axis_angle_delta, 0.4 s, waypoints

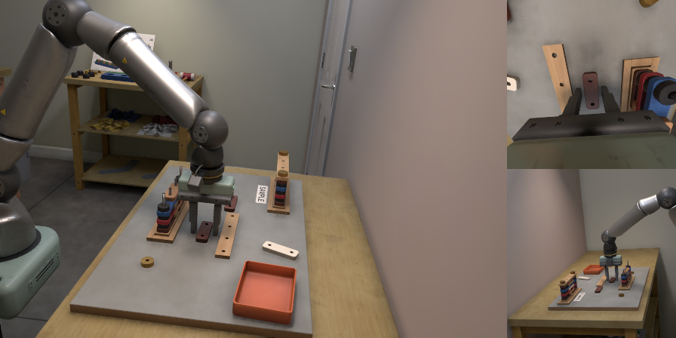R 32 -470 32, 0 0 -100, 2 100 0, 37. Base. Camera -752 -579 501, 93 2 -38, 5 -99 8

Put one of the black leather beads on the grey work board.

position: -0.3 1.1 8.4
base: 0.0 0.0 0.0
